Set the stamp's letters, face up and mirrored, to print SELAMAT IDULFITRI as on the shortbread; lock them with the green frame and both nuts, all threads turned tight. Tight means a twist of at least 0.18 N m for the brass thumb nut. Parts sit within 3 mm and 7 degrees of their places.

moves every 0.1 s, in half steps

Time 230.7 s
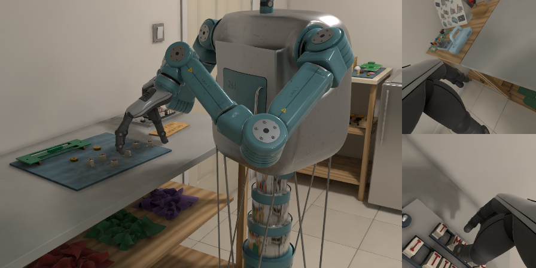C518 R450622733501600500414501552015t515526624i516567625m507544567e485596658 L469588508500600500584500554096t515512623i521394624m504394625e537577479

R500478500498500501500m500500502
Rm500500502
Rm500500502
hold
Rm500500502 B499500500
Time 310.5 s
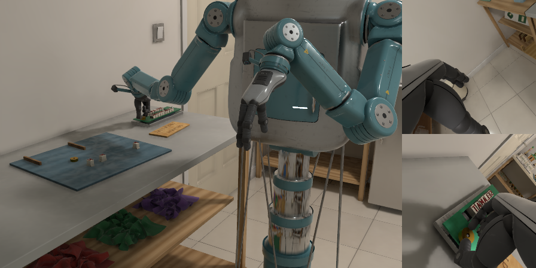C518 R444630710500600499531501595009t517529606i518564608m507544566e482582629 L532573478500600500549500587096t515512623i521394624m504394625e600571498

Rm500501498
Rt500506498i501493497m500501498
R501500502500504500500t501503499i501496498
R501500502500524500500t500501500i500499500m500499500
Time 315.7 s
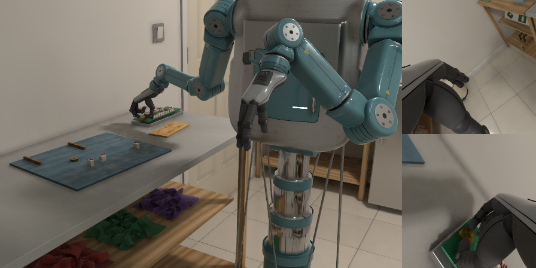C518 R443630711500600500403500526010t517529607i518564608m506543574e511582652 L532573478500600500549500587096t515512623i521394624m504394625e600571498

R500502500499580498500t500504497i501496497m500500497e484538435
R500502497500612500500t500507497i501493496
R502500499501618502500m500500497
R500500500501618502500t501508498i501491497m500500497
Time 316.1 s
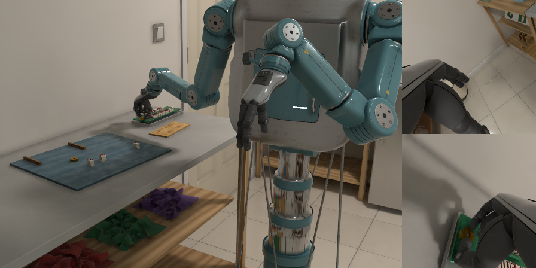C518 R444631711500600499440501580009t517530606i518565607m506543571e504589637 L533573478500600500549500587096t515512623i521394624m504394625e600571498

R500500500500618500500m500500497
R499500498502620499500m500500497
R499500498502612499500
R500500500502570499500t502508497m500500497
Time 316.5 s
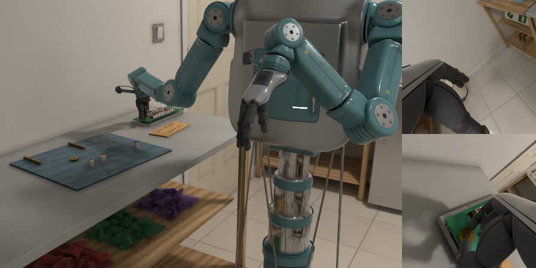C518 R444631711500600499512501599009t517529606i517564608m506544568e484584628 L533573478500600500549500587096t515512623i521394624m504394625e600571498

R500500500502526499500
hold
R498500501i501493496m500501497
R498500501500504500500t500505498i501495497m500501498
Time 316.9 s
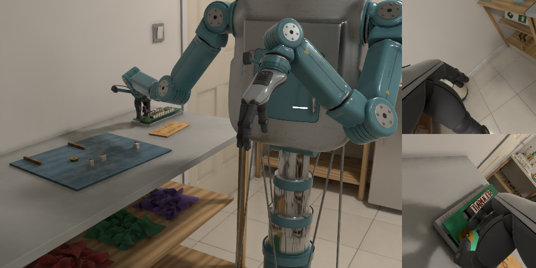C518 R444631710500600500532500595010t518529606i517564608m506544565e481582629 L533573478500600500549500587096t515512623i521394624m504394625e600571498

R498500501500526500500t500502499i500498499m500500501
R498502501500536500500t500499500i500501500
R498502501500484500500t500498500
R500502503497422500500t501497500i500502500
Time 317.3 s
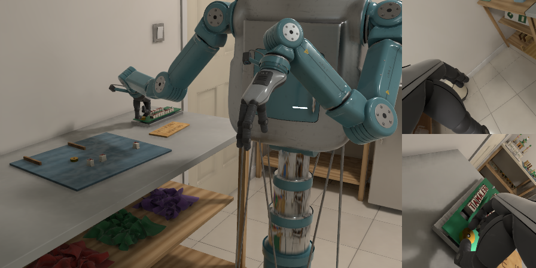C518 R443631711500600500538500592011t517529606i517565608m506544566e480580630 L532573478500600500549500587096t515512623i521394624m504394625e600571498

R503502500500390500500t500498500i500502500
R501500502501382502500
R500500503501382502500
R500498503500382500500m500500501
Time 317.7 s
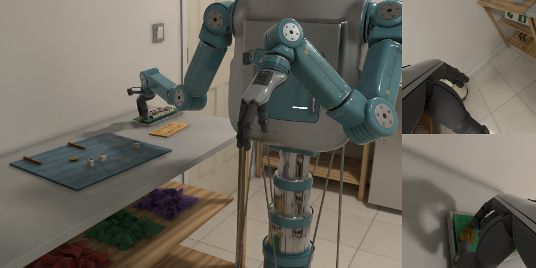C518 R444631711501600500457501590014t517527606i517567608m506544566e497589632 L533573478500600500549500587096t515512623i521394624m504394625e600571498

R498498501498382501500m500499505
R500498500498390501500m500500506
R501498502500430503500
Rm500500503
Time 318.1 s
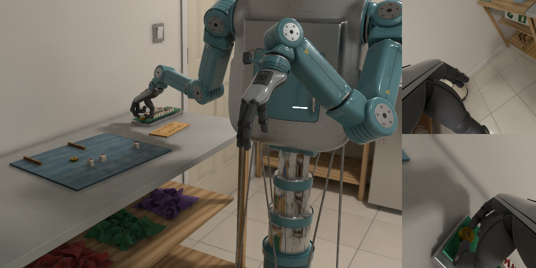C518 R444631711501600501408500539014t517527606i517567608m506543571e510584648 L533573479500600500549500587096t515512623i521394624m504394625e600571498

Ri500500499m500500502
Rm500500502
R501500502498496501500t500503500i500496499m500500502
R500502500498474501500t500505500i500495500
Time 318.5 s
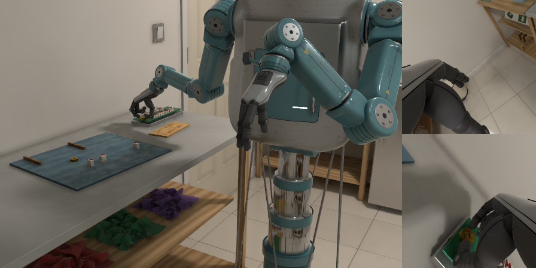C518 R443631711500600500407500536013t517527606i517566607m506543574e511584649 L533573478500600500549500587096t515512623i521394624m504394625e600571498

R500500500500464500500
R502500499499514498500t500501499i500499499
R502502499499578498500t501504498i501496498m500500498e485538436
R502502499500610500500t501507496i501493496m500500497
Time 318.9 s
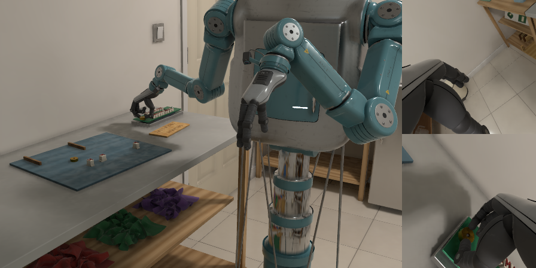C518 R443631711500600499412501547010t517529606i518564607m506543574e510585646 L533573479500600500549500587096t515512623i521394624m504394625e600571498

R502500499500618500500t501507497m500500497
R502502499500620500500t501508497i501491496m500500497
R502500499502620499500m500500497
R502502499500618497500m500500497
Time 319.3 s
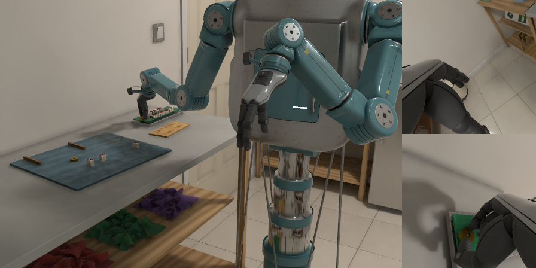C518 R444631711499600499480501598009t517530606i518564608m506543570e494588630 L533573478500600500549500587096t515512623i521394624m504394625e600571498

R500500500500610497500m500500497
R500500500502570499500
R500500500502526499500m500500497
hold
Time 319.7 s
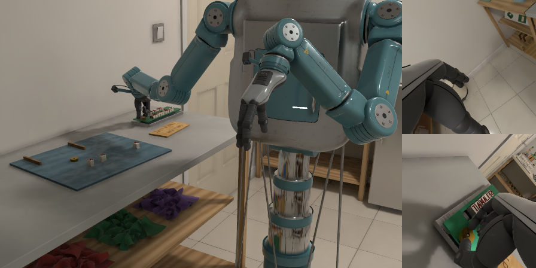C518 R444631710500600499532501595009t517529606i518564608m506543567e481582629 L532573478500600500549500587096t515512623i521394624m504394625e600571498

Rm500500497
R501500502500504500500t500506498i501493497
R500500500500526500500t500502499i500498499m500500501
R500500500500536500500t500499500i500501500
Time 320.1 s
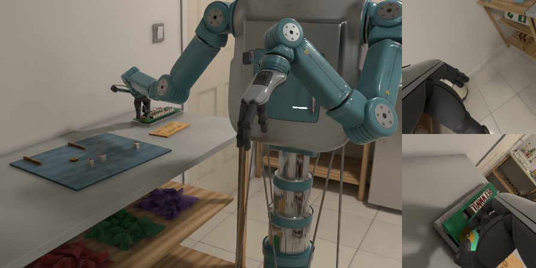C518 R444631710500600499539501592009t517529606i518564608m507543564e479580630 L533573478500600500549500587096t515512623i521394624m504394625e600571498

R501502502500486500500t500498500i500502500
R501502502500422500500t500498500
R501502502500388500500
R500500503501382502500
